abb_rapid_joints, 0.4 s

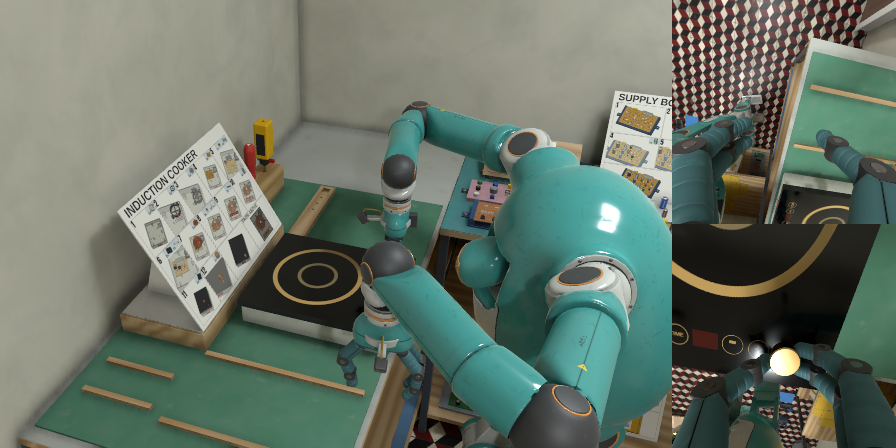R joints 72 67 -56 137 -93 94 -5, 313 -181 92, 0 0 -100, 0 -100 0, 20, tips 0 -19 144, 12 19 145, -12 16 145. L joints 83 93 -53 129 -71 92 53, 341 283 202, 0 -3 -100, 99 -10 0, 70, tips 0 44 146, 12 -43 147, -12 -43 147. Torso joints 470. Base. Camera 366 1004 976, 5 -83 -55, -100 -7 1
T_ROB_R: MoveAbsJ [72.2,66.9,-55.8,137.5,-93.0,94.1,-5.2], vmax, fine, tool0;
T_ROB_R: g_MoveTo 19.6;
T_ROB_R: Set_thumb [0.0,-19.4,143.7];
T_ROB_R: Set_index [11.5,18.9,145.4];
T_ROB_R: Set_middle [-11.5,15.7,145.3];
T_ROB_L: MoveAbsJ [82.9,92.6,-53.3,129.1,-71.3,91.7,53.0], vmax, fine, tool0;
T_ROB_L: g_MoveTo 70.2;
T_ROB_L: Set_thumb [0.0,44.4,145.7];
T_ROB_L: Set_index [11.5,-42.7,146.5];
T_ROB_L: Set_middle [-11.5,-43.1,146.6];
Set_torso [469.6];
Set_base [0.0,0.0,0.0];

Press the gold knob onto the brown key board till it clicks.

T_ROB_R: MoveAbsJ [72.2,67.1,-55.6,137.6,-92.6,94.2,-5.2], vmax, fine, tool0;
T_ROB_R: g_MoveTo 5.1;
T_ROB_R: Set_thumb [0.0,11.0,128.2];
T_ROB_R: Set_index [11.5,-5.5,135.3];
T_ROB_R: Set_middle [-11.5,-7.3,135.2];
T_ROB_L: MoveAbsJ [82.9,92.5,-53.4,129.1,-71.4,91.7,53.0], vmax, fine, tool0;
T_ROB_L: g_MoveTo 70.0;
T_ROB_L: Set_thumb [0.0,44.7,145.8];
T_ROB_L: Set_index [11.5,-43.3,146.5];
T_ROB_L: Set_middle [-11.5,-42.4,146.3];
